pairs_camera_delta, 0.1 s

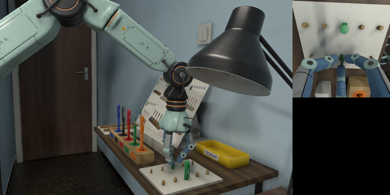R 83 183 666, -3 99 14, -100 -3 3, 16, tips 0 -16 146, 13 8 146, -14 8 147. Base. Camera 309, 2 -99 -13

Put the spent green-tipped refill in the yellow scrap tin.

position x=+1 y=-44 z=-6 rotation rx=-0.1 ry=+3.0 rz=+0.4 grip=-1 thumb thumb_x=+0 thumb_y=+1 thumb_z=+0 index index_x=+0 index_y=-1 index_z=+1 middle middle_x=+0 middle_y=+0 middle_z=+0
